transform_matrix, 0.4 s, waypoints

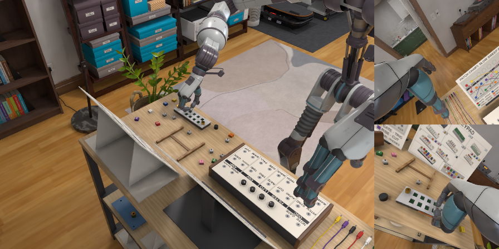R 596 -308 34, 0 0 -100, 99 11 0, 2, tips 24 42 133, 27 72 136, 9 56 79. L 771 488 483, 0 0 -100, -100 0 0, 119, tips 22 14 152, 30 -130 154, 6 -130 154. Base. Camera 1186 669 936, -38 -65 -66, -86 52 -1
right matrix: -0.110 0.994 -0.005 0.596 0.994 0.110 0.003 -0.308 0.003 -0.005 -1.000 0.034; gripper: 0.002; thumb: 0.024 0.042 0.133; index: 0.027 0.072 0.136; middle: 0.009 0.056 0.079
left matrix: -0.001 -1.000 0.000 0.771 -1.000 0.001 -0.001 0.488 0.001 0.000 -1.000 0.483; gripper: 0.119; thumb: 0.022 0.014 0.152; index: 0.030 -0.130 0.154; middle: 0.006 -0.130 0.154
base: 0.000 0.000 0.000

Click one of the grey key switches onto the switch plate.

right matrix: -0.111 0.994 -0.005 0.595 0.994 0.111 0.003 -0.308 0.004 -0.005 -1.000 0.028; gripper: 0.000; thumb: 0.025 0.047 0.131; index: 0.028 0.066 0.133
left matrix: -0.001 -1.000 0.000 0.771 -1.000 0.001 -0.001 0.487 0.001 0.000 -1.000 0.483
